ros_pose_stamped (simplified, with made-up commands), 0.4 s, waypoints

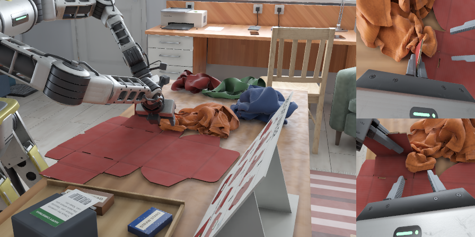R 503 71 54, 14 70 -70, 98 -20 0, 60. L 490 185 49, 46 -26 -85, -44 -90 4, 2. Base. Camera 579 -1168 534, -2 93 -35, 100 2 1
right_pose: {position: {x: 0.5030, y: 0.0712, z: 0.0542}, orientation: {x: -0.714, y: -0.583, z: -0.300, w: 0.245}}
right_gripper: {position: 0.0605}
left_pose: {position: {x: 0.4898, y: 0.1847, z: 0.0490}, orientation: {x: 0.938, y: -0.211, z: 0.262, w: 0.081}}
left_gripper: {position: 0.0023}
base: {forward: 0.0000, left: 0.0000, turn_left: 0.000}

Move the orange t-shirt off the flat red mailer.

right_pose: {position: {x: 0.5105, y: 0.0751, z: 0.0550}, orientation: {x: -0.736, y: -0.529, z: -0.343, w: 0.247}}
right_gripper: {position: 0.1100}
left_pose: {position: {x: 0.4897, y: 0.1843, z: 0.0492}, orientation: {x: 0.938, y: -0.210, z: 0.262, w: 0.081}}
left_gripper: {position: 0.0012}
base: {forward: -0.0003, left: 0.0000, turn_left: 0.000}
